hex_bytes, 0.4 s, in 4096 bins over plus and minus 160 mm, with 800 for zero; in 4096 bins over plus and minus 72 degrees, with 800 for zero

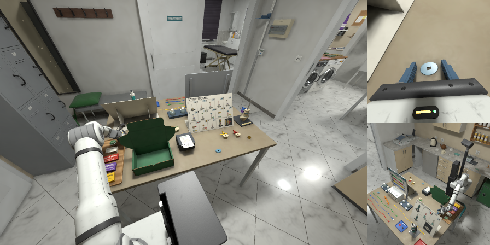R -410 728 691, 52 74 43, 65 0 -76, 61. Base. Head -112 39. Camera 744, 0 63 78, 100 0 0

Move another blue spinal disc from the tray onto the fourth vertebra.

8028007FF800800800CDF800800800800800
